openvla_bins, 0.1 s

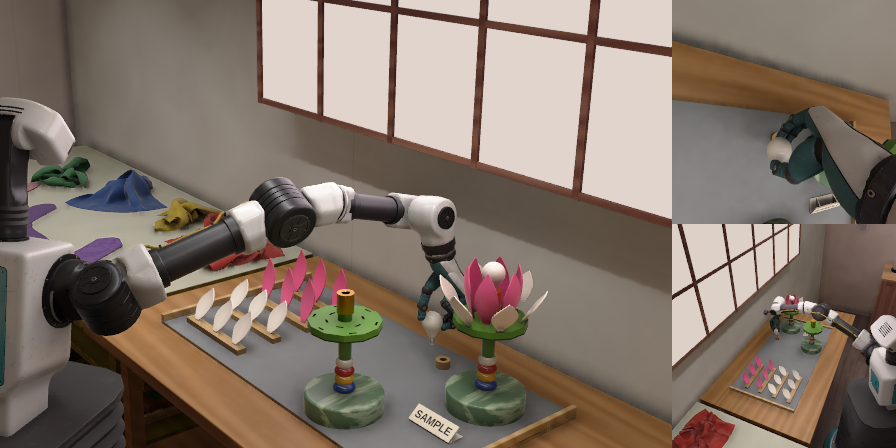R 196 188 1915, -41 88 22, 90 35 27, 33, tips 15 21 124, 23 69 125, 6 69 125, -10 40 59, -21 40 53. Base. Camera 915, 1 -94 -33

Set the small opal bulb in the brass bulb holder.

126 123 123 126 103 120 47 128 129 128 128 128 128 128 128 128 128 128 127 128 128 128 128 128 128
